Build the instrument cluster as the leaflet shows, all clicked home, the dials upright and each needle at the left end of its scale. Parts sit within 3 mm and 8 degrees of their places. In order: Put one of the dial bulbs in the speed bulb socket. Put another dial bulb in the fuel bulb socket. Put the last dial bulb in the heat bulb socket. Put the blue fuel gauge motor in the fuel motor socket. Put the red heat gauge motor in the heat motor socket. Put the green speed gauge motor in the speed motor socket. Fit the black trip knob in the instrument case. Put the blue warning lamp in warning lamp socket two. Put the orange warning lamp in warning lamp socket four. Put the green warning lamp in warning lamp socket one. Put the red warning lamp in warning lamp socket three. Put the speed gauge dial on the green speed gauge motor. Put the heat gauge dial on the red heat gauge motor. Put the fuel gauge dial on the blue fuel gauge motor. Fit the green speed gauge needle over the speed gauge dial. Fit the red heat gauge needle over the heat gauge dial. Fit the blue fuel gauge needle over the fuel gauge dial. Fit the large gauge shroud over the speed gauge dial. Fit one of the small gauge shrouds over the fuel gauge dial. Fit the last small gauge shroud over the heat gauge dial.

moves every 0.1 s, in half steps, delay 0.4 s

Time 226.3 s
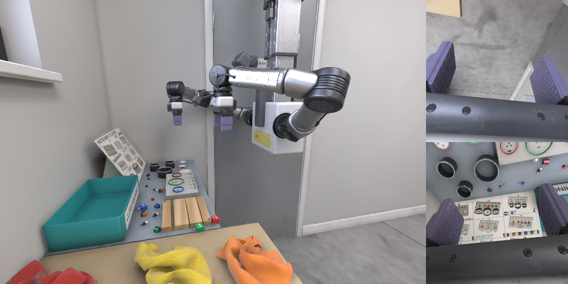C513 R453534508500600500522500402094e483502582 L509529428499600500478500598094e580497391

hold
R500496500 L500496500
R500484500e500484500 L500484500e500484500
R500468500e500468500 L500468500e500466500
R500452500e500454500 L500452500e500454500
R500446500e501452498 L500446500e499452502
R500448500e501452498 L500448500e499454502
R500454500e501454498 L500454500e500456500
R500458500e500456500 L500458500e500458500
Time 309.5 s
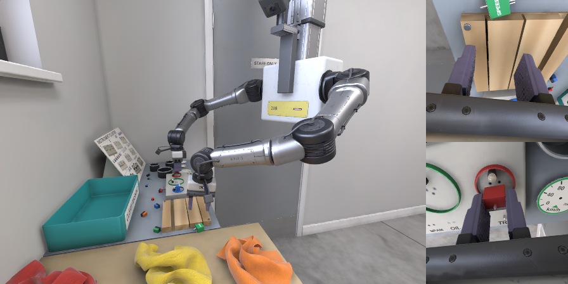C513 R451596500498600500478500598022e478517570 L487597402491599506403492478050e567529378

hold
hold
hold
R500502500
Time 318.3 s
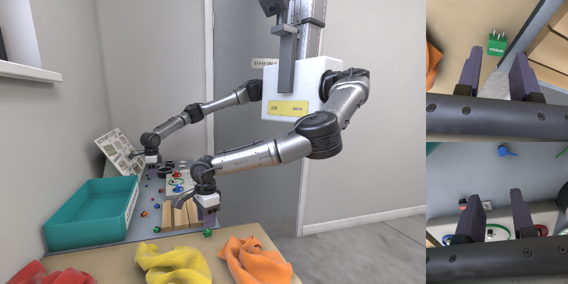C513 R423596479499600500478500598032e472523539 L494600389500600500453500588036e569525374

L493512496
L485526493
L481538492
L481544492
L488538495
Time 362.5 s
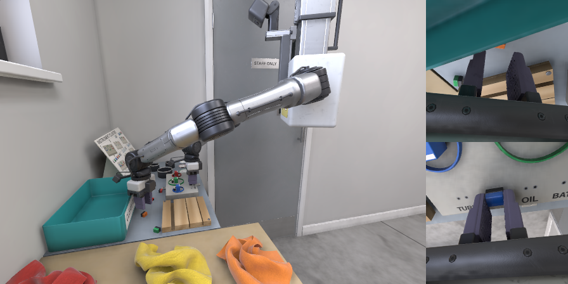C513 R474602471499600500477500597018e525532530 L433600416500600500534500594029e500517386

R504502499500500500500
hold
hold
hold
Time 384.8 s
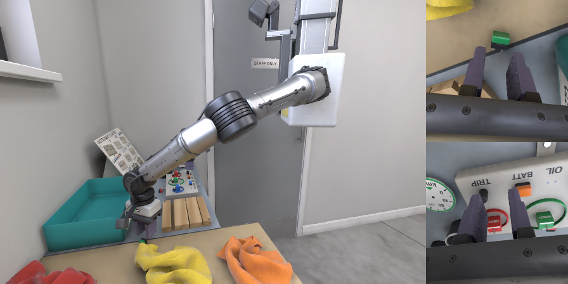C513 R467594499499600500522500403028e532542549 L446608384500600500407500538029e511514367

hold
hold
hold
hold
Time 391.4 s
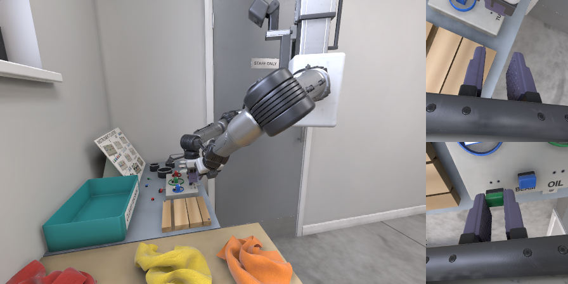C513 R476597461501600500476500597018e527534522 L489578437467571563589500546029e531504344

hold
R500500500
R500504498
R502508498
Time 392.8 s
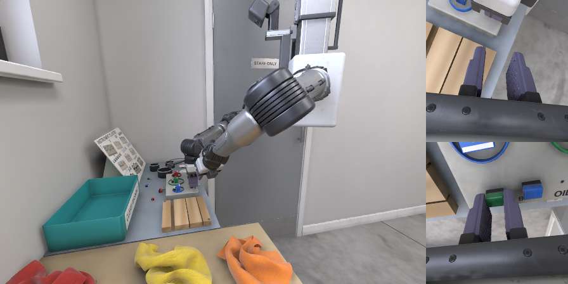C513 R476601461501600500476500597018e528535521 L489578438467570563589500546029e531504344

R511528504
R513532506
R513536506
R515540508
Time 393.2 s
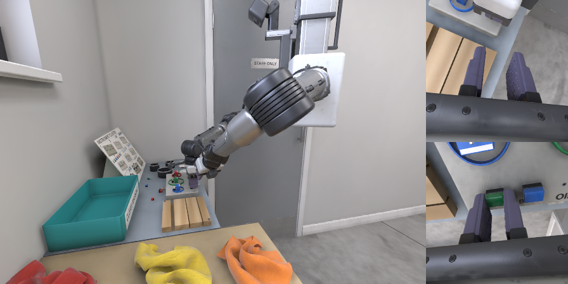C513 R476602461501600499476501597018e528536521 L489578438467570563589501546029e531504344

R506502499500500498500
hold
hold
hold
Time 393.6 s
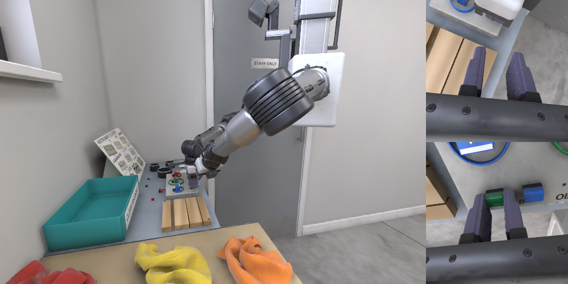C513 R476602461500600499476501597018e528536521 L488578437467570563589501546029e531504344

hold
hold
R502500500500500500500
L502502500
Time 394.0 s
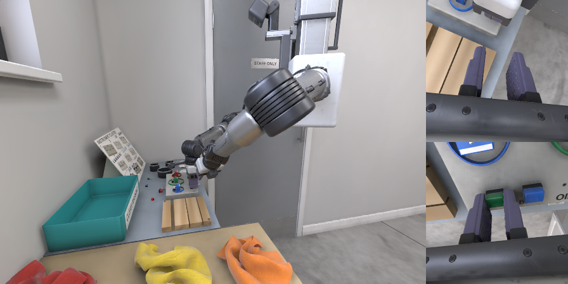C513 R476602461500600499477501597018e528536521 L489578438467570563589501546029e531504344

hold
hold
R500500500500500500500
hold
hold
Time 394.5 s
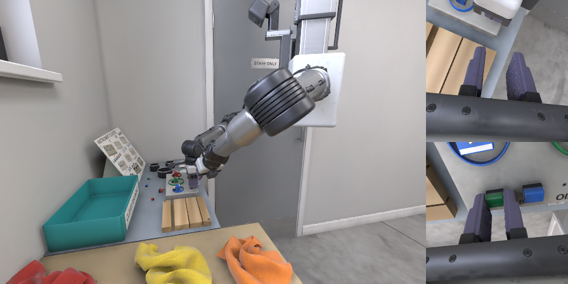C513 R476602461499600499477501597018e528536521 L489578437467570563589500546029e531504344

hold
R500500500500500500510
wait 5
R500498500
R502492500
R506480501500500498500 L498500502500498498500
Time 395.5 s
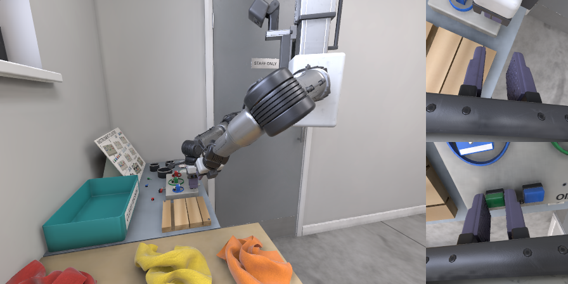C513 R476602461499600499477501597028e528536521 L489578437467570563589500546029e531504344

R511460508 L491504505500490490500
R519440519 L479508511501478480500
R534424537 L461514520502460461500
R551416553 L448520530504444447500
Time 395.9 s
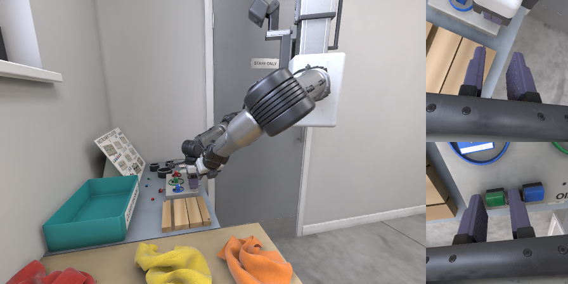C513 R476601461499600499477501597028e528536522 L489578437467571563589500546029e531504344

R560414562 L439522536503430439500
R558420560 L436526534501424439500e437516566
R545440546 L434524534497420444500e440512568
R529460528 L432522533496418446500
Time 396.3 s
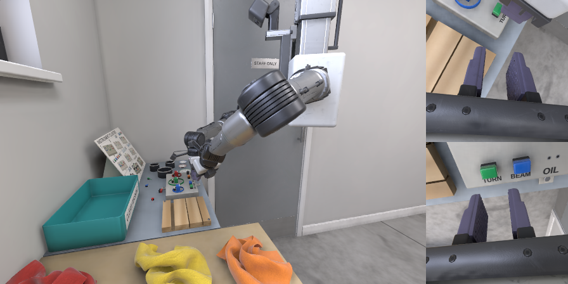C513 R482588466500600499477501597028e525533538 L483580440470576557576483563029e524505350

R514482514 L434522534494414448500
L436524532493412453500
L436524534492412459500e454520586
L434524534490410461500e455512592
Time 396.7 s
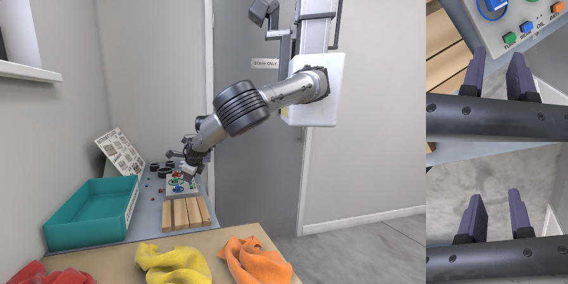C513 R492574476499600499477501597028e526530552 L470585447477587543520461590029e511509364

L434522534487408466500
L434522532483408470500
L434520534482406474500
L436522534481408479500
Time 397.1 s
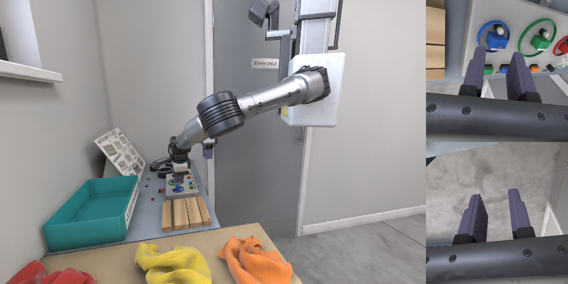C513 R493572477500600499477501597028e526530553 L457590454486595527452469582029e502513381

L446524529481420485500
L459526521484438490500
L476524512491462497500
L488518504496482501500
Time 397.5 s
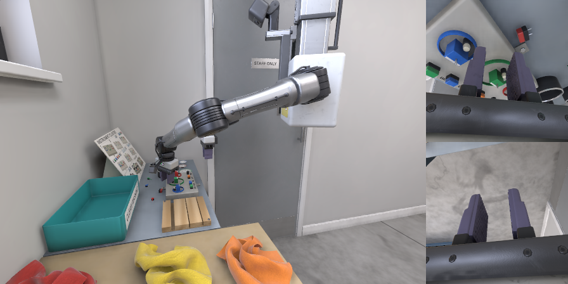C513 R493572477500600499477501597028e526530553 L443595461495599510407492536029e495518404

L496510499
L498502498498500500500
hold
hold
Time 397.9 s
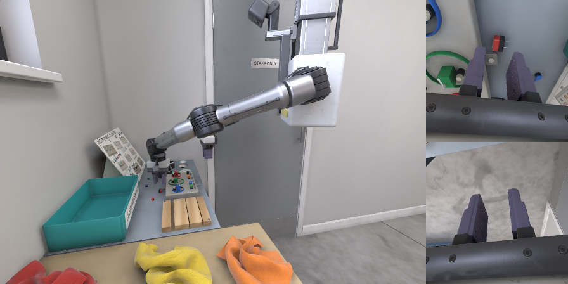C513 R493572478500600499477501597028e526530553 L436600465500600501400500498029e495522419

L498500498500512500500e498494502
L498500498500528500500
L498498500500554500500
L500498500500576500500
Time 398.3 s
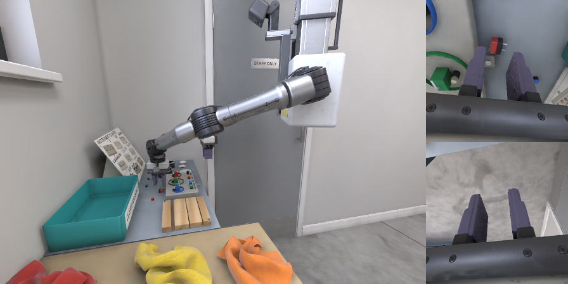C513 R493572478500600499477501597028e526530553 L435600465500600500400500497029e495522420

L500498498502592500500
L499496496502596500500e499494494
L499496496500598500500
L500496498500600500500
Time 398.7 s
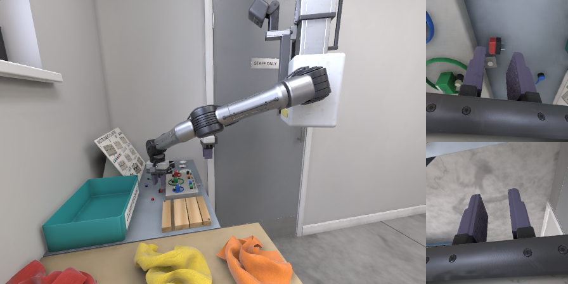C513 R493572477500600499477501597028e526530553 L435600465500600500401500517029e495521420

L500498498500600500500
L500496498500600500500e496494499
L500496498500600500500
L498496498500600500500
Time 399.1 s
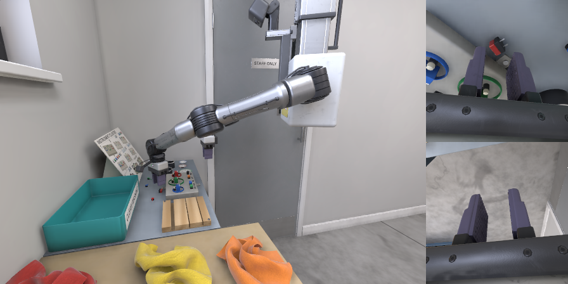C513 R493572477500600499477501597028e526530553 L435599464500600500433500574029e495521419

L500498498500598498500
R500500500 L500498498500598498500
L500496500500600500500e498492498
L500496498500600500500
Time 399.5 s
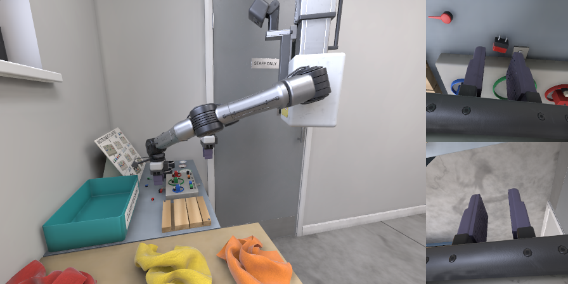C513 R493572477500600499477501597028e526530553 L435599464499600500497500600029e495520418

L500496498500600500500
L500498498500596500500
L500504498500584500500
L500510498500568500500e501502504
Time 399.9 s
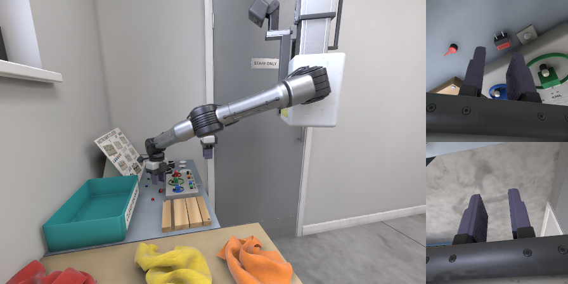C513 R493572478500600499477501597028e526530553 L435598463500600500562500578029e495520418

L500514498500542500500
L500512500500520500500
L500508500500506500500
L500502500500502500500
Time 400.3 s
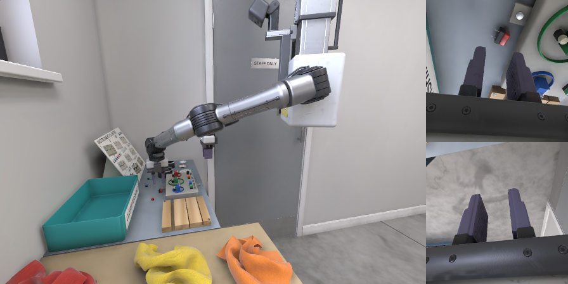C513 R493572477500600499477501597028e526530553 L435598463500600500597500523029e495520417

hold
hold
L500514498
L501528494
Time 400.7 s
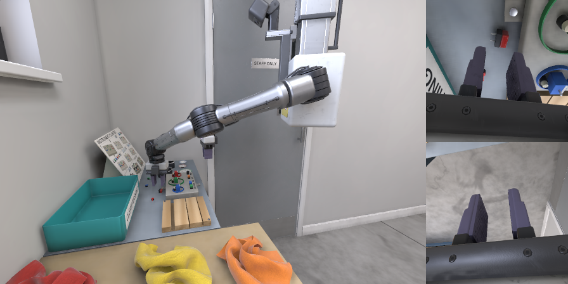C513 R493572478500600499477501597028e526530553 L435600463500600500600500503029e495521418

L503542491
L501546492
L499538496
L500524500500500500497
hold
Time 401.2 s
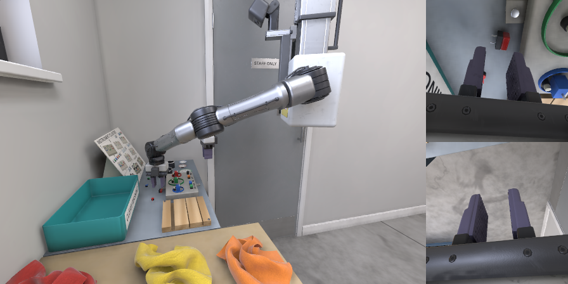C513 R493572478500600499477501597028e526530553 L435604462500600500600500503029e496524420

L500504500
hold
hold
L500500500500500500497
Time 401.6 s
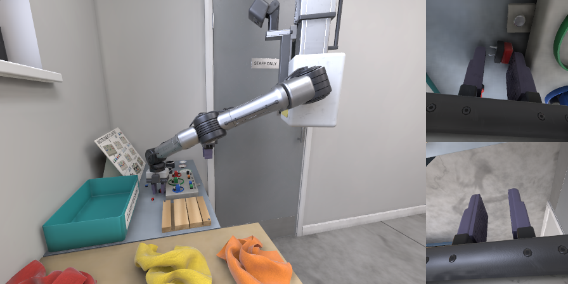C513 R493572478500600499477501597028e526530553 L435611461500600500600500503029e498528424

hold
L500500500500500500497
hold
hold
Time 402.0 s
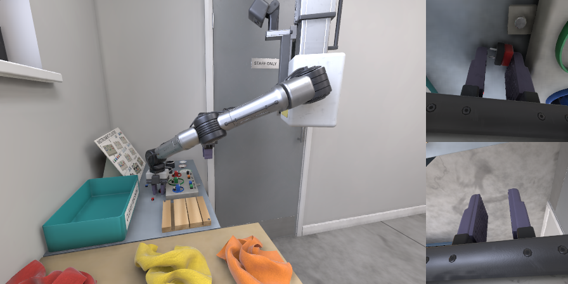C513 R493572477500600499477501597028e526530553 L435611461500600500600500503026e498528424

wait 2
R516498500 L500488500
R538496500 L500472500
R573494499 L500446498
R601490499 L500428500500498500500e481448458
R621486498 L507424507500488500500
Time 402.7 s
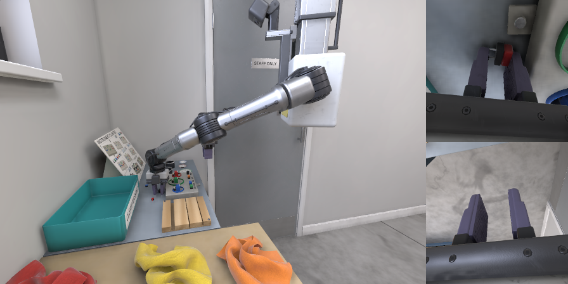C513 R493572477500600499477501597028e526530553 L435611461500600500600500503022e498528424

R627486499e503494520 L519434517500474498500
R625486499e495484509 L538460537500448498500
R617488500e486472504 L553482553500424500500
R591492500e489480496 L564498563500408500500
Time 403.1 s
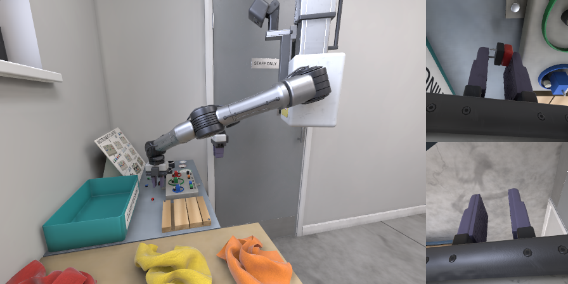C513 R513570477500600499477501597028e529534558 L435597462499600500600501506022e494518415

R559494501e495492493 L569504566500402500500
R526496500 L569504568500400500500
R510498498 L569506568500398500500
L569506568500398500500e502506528
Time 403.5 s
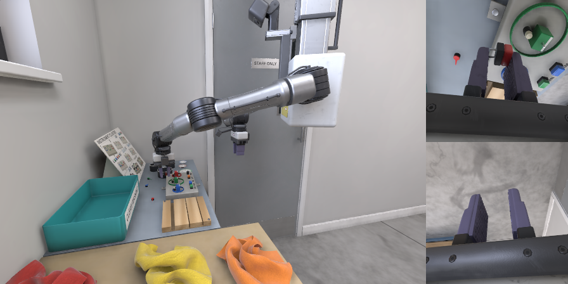C513 R536568478500600499477501597028e527530559 L445592471500600500586500551022e493515413

L569504568500398500500
L567504567500400500500
L569506568500398500500
L569506566500400500500e507516543
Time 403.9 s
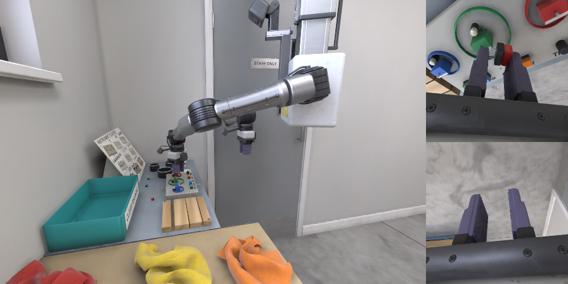C513 R539567478500600499477501597028e527530558 L459593485500600500532500595022e494516418

L566510563500406500500
L552524551500424500500
L538544537500444500500
R500500500 L521562519500468500500
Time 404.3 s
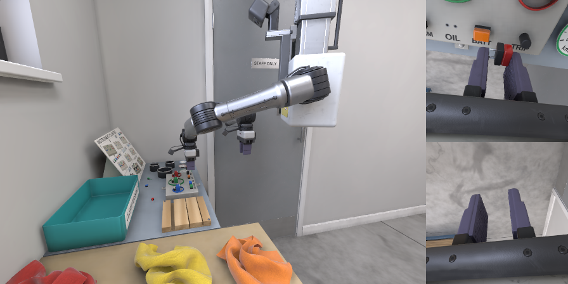C513 R539567478500600499477501597028e527530558 L471594498500600500471500596022e494519424

L507568505
L500558500500498500500
L500538500
L500518500
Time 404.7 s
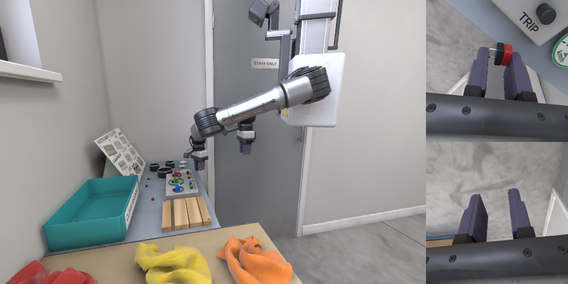C513 R539567478500600499477501597028e527530558 L481602508500600500428500570022e498526433

hold
hold
hold
L500500500500500500510
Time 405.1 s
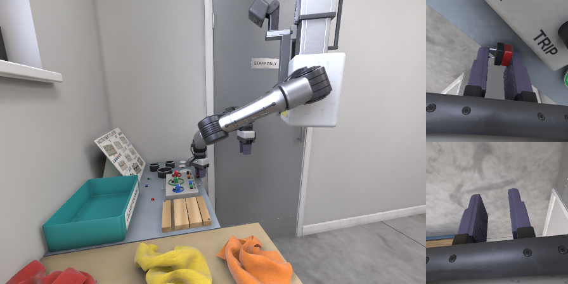C513 R539567478500600499477501597028e527530558 L481611508501600500427501569022e501532436

hold
hold
hold
hold
L500494500
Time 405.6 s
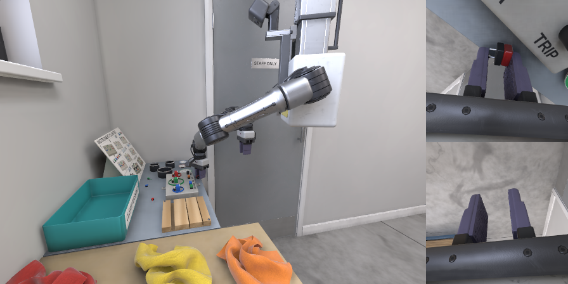C513 R539567478500600499477501597028e527530558 L481611507500600500428500569025e501532435

L500486500e494486499
L500476500500508500500
L498468498500518500497
L499470496500540500500
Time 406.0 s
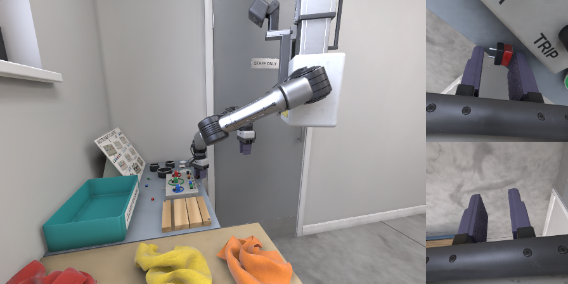C513 R539567478500600499477501597028e527530558 L481610507501600500428501569032e501531435

L499474494500562500500
L498480490500580500500e488476490
L497482490500590500500e489474492
L497484490500596498500e489474494
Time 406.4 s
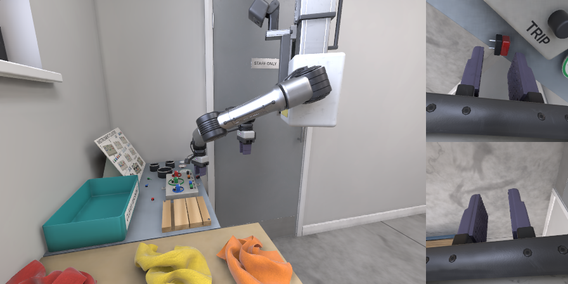C513 R539567478500600499477501597028e527530558 L481605507500600500438500578032e498527434

L499486492500596498500e491478495
L498486490500594500500e491480495
L498486490500592500500e493482493
L497494490500580500500e495488495
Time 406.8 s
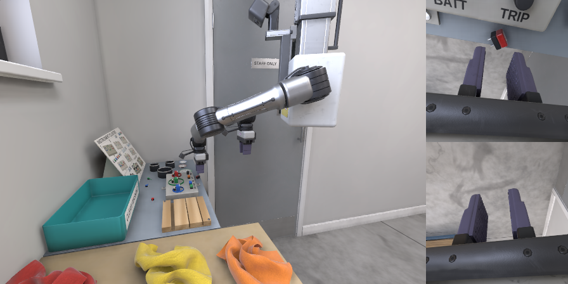C513 R539567478500600499477501597028e527530558 L481601506500600500486500599029e497524432

L499502494500562498500
L499508496500538500500
L500510500500518500500
L500508500
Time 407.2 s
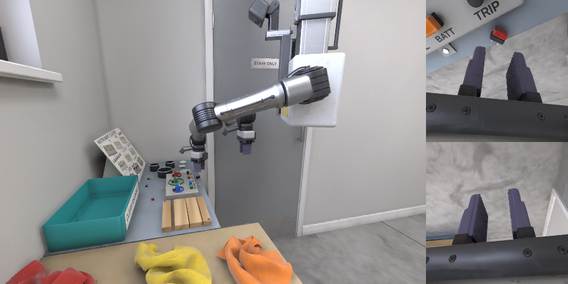C513 R539567478500600499477501597028e527530558 L480598504500600500549500587029e495519431

hold
hold
hold
L503514495
